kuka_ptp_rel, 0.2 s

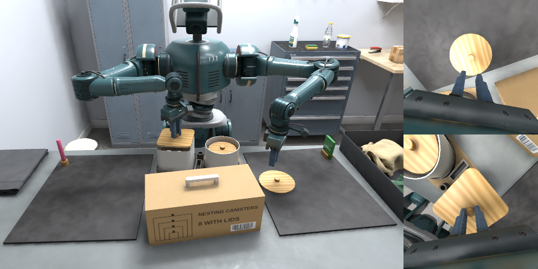R joints 91 35 -89 133 -88 91 46, 293 -91 156, -1 0 -100, 78 -62 0, 19. L joints 100 60 -110 112 -89 77 -69, 419 266 107, 0 -2 -100, 86 -51 1, 24. Torso joints 429. Base. Camera 1255 -32 696, -87 4 -49, 4 100 0

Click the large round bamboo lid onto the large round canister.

R: PTP_REL {A1 -0.55, A2 0.05, A3 -0.58, A4 0.11, A5 -0.96, A6 -0.36, A7 0.04}
R: GRIP(9.4)
L: PTP_REL {A1 -2.74, A2 0.44, A3 -1.53, A4 -2.77, A5 -2.23, A6 -2.81, A7 -2.69}
SET_torso({t1 5.0})
